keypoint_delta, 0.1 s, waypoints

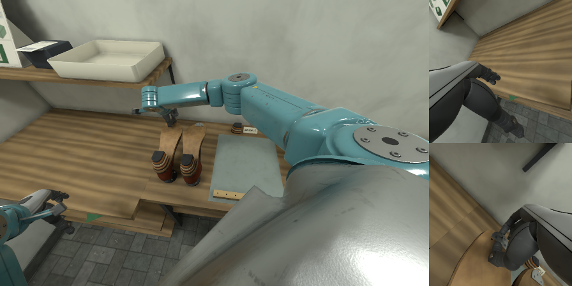R -196 454 522, 4 100 2, 11 -3 99, 9, tips 17 29 106, 18 62 108, 7 43 69. L -426 440 117, 0 100 0, 67 0 -74, 96, tips 15 12 123, 21 -106 124, 4 -106 125. Base. Head -42 49. Camera 626, 0 76 65, 100 0 0

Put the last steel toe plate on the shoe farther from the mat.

R499504501502499502502500493t500501499i500497499m500500501 L500501500 B500500500 E501500
